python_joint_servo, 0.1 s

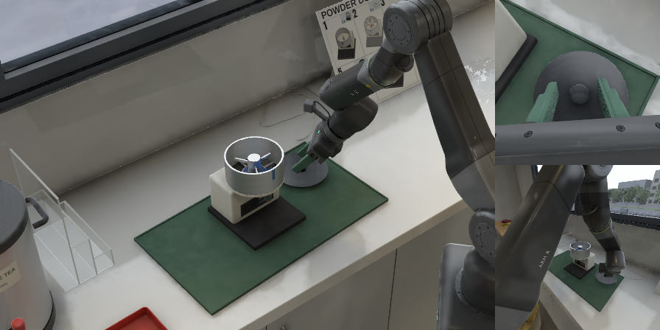R joints 42 49 86 58 26 93, 527 -351 46, 61 -4 -79, -7 -100 0, 50. Torso joints 511. Camera 276 1210 1367, 18 -74 -64, -98 -21 -4
arm.servo_j([0.727, 0.849, 1.498, 1.019, 0.450, 1.622])
arm.gripper.move(0.050)
torso.move(0.511)

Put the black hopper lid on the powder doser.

arm.servo_j([0.731, 0.869, 1.496, 1.051, 0.443, 1.583])
